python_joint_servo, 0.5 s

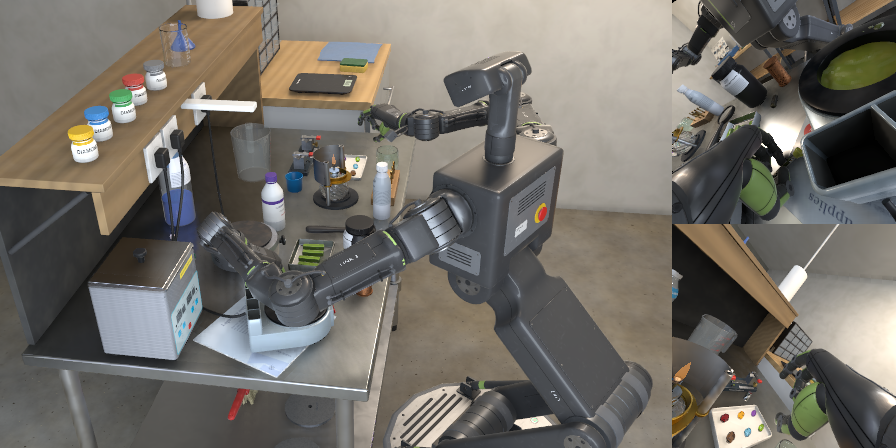R joints 83 55 -84 127 10 -81 86, 554 -207 970, 66 -8 -75, 74 -12 66, 23, tips 4 19 123, 21 80 126, 5 33 83, -13 81 122, -21 38 54. L joints 51 63 -46 83 109 -104 -99, 399 362 797, 0 -1 -100, 48 88 -1, 0, tips 18 -39 104, 19 -57 107, 6 -45 63, -10 -43 56, -22 -42 51. Torso joints 298. Base. Camera -691 1322 1873, 57 -63 -52, -75 -66 -2
right.servo_j([1.450, 0.956, -1.459, 2.224, 0.167, -1.414, 1.506])
right.gripper.move(0.023)
right.move_thumb(0.004, 0.019, 0.123)
right.move_index(0.021, 0.080, 0.126)
right.move_middle(0.005, 0.033, 0.083)
right.move_ring(-0.013, 0.081, 0.122)
right.move_little(-0.021, 0.038, 0.054)
left.servo_j([0.893, 1.093, -0.800, 1.449, 1.907, -1.819, -1.736])
left.gripper.move(0.000)
left.move_thumb(0.018, -0.039, 0.104)
left.move_index(0.019, -0.057, 0.107)
left.move_middle(0.006, -0.045, 0.063)
left.move_ring(-0.010, -0.043, 0.056)
left.move_little(-0.022, -0.042, 0.051)
torso.move(0.298)
base.move(0.000, 0.000, 0.000)

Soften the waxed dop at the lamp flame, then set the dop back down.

right.servo_j([1.450, 0.956, -1.459, 2.226, 0.167, -1.415, 1.506])
right.move_ring(-0.012, 0.081, 0.122)
left.servo_j([0.954, 1.101, -0.774, 1.475, 1.934, -1.883, -1.669])
left.move_thumb(0.018, -0.039, 0.106)
left.move_index(0.019, -0.055, 0.107)
left.move_middle(0.006, -0.045, 0.065)
left.move_ring(-0.010, -0.042, 0.058)
left.move_little(-0.021, -0.041, 0.052)
